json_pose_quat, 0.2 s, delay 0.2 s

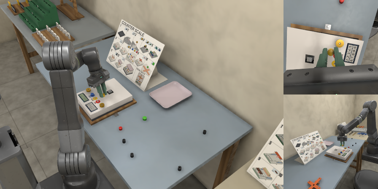R 367 293 116, 5 -21 -98, -97 -24 0, 17. Base. Camera -113 -708 1050, 45 61 -65, 80 -60 -1
{"arm": {"position": [0.367, 0.293, 0.116], "rotation": [0.068, 0.782, -0.613, 0.085], "gripper": 0.017}, "base": [0.000, 0.000, 0.000]}

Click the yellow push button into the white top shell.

{"arm": {"position": [0.344, 0.350, 0.097], "rotation": [0.067, 0.782, -0.614, 0.081], "gripper": 0.000}}
